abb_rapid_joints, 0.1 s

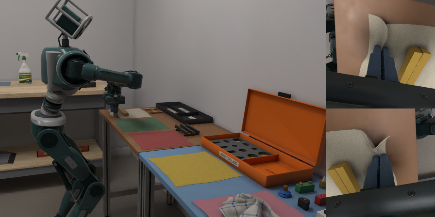R joints 79 1 -101 98 77 -80 9, 328 80 13, -1 1 -100, -100 2 1, 2. L joints 69 58 -91 126 69 -81 -22, 341 210 13, 1 0 -100, 100 -3 1, 2. Torso joints 364. Base. Camera -182 -1872 526, 38 90 -23, 92 -39 3
T_ROB_R: MoveAbsJ [78.7,1.3,-101.0,97.5,77.4,-80.0,9.4], vmax, fine, tool0;
T_ROB_R: g_MoveTo 1.6;
T_ROB_L: MoveAbsJ [69.0,57.9,-91.4,125.9,68.9,-81.1,-21.7], vmax, fine, tool0;
T_ROB_L: g_MoveTo 2.0;
Set_torso [363.9];
Set_base [0.0,0.0,0.0];

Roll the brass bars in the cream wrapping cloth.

T_ROB_R: MoveAbsJ [78.5,1.3,-101.2,97.3,77.3,-79.9,9.3], vmax, fine, tool0;
T_ROB_L: MoveAbsJ [68.7,57.7,-91.7,125.6,68.8,-80.9,-21.8], vmax, fine, tool0;
T_ROB_L: g_MoveTo 0.0;
Set_base [0.1,0.1,0.0];
